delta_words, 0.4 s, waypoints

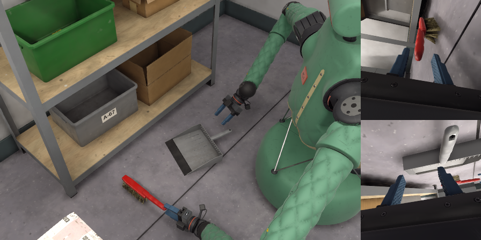R 187 1441 1378, -64 71 -29, 42 1 -91, 64. L -82 1483 859, -82 7 56, 5 100 -4, 44. Camera 1548, -1 73 69, 100 2 0

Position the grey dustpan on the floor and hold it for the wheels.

R right 22 down 22 near 56 ccw 1 tipright 1 L right 0 tipaway 0 close 40
